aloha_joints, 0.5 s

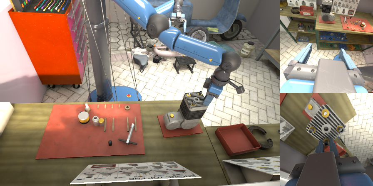R joints 10 60 32 0 -92 170, 720 -332 238, 0 0 -100, 1 100 0, 22. L joints 30 -6 126 63 -111 -68, 408 189 278, 33 -77 -54, -92 -39 0, 94. Torso joints 775. Base. Camera 612 -946 803, -24 65 -72, 90 43 8
[0.522, -0.106, 2.192, 1.100, -1.933, -1.181, 1.00, 0.180, 1.048, 0.551, 0.000, -1.602, 2.969, 0.23, 0.775, 0.000, 0.000, 0.000]

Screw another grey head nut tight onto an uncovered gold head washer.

[0.522, -0.106, 2.192, 1.100, -1.933, -1.181, 1.00, 0.179, 1.041, 0.562, -0.002, -1.606, 2.278, 0.22, 0.775, 0.000, 0.000, 0.000]
